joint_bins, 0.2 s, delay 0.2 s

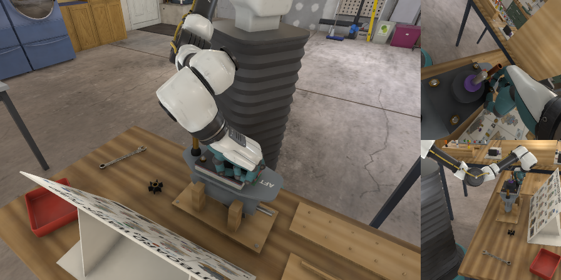R joints 33 34 70 64 -93 -67, 510 -400 193, -1 -1 -100, 49 87 -1, 6, tips 18 31 106, 21 62 108, 7 43 71, -10 40 63, -22 39 57. Torso joints 450. Base. Camera 797 -609 562, -71 35 -61, 44 90 1

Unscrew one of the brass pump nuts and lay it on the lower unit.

127 128 130 126 130 133 2 128 128 128 127 132 128 128 128 128 128 128 128 128 128 128 128 128 128 128
